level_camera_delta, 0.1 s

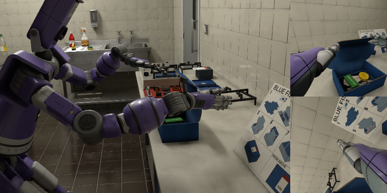R 221 325 1181, 19 -12 98, 92 36 -13, 29, tips 56 104 74, 27 143 97, 5 153 102, -18 145 97. L -9 347 1492, 17 80 -58, -98 22 1, 26, tips 55 -104 74, 26 -141 101, 4 -149 108, -17 -145 97. Base. Camera 1420, -1 28 96, 100 4 0

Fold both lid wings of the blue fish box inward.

R500500500500500500501t500501500i500500500m500500500r500499501 L514497510483493507501t499500500i501498497m500495494r500500500 B500500500
